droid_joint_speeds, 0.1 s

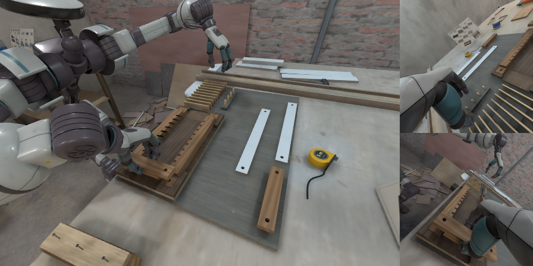R joints 119 65 -73 109 116 -73 -49, 662 -237 98, 4 0 -100, -2 100 0, 33, tips 21 31 153, 29 85 155, 5 85 154. L joints 148 77 -94 119 86 -68 25, 676 345 186, 0 1 -100, -94 33 0, 54, tips 21 -21 153, 29 -95 155, 6 -95 154. Torso joints 258. Base. Camera 1013 -480 525, -38 66 -65, 89 44 -8

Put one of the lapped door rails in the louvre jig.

[-0.04, 0.00, 0.00, 0.00, -0.01, 0.01, -0.06, 0.84, 0.000, 0.000, 0.000, 0.000, 0.000, 0.000, 0.000, 0.000, 0.000, 0.00, 0.00, 0.00, 0.00, 0.00, 0.00, 0.00, 0.54, 0.000, 0.000, 0.000, 0.000, 0.000, 0.000, 0.000, 0.000, 0.000, 0.000, 0.000, 0.000, 0.00]
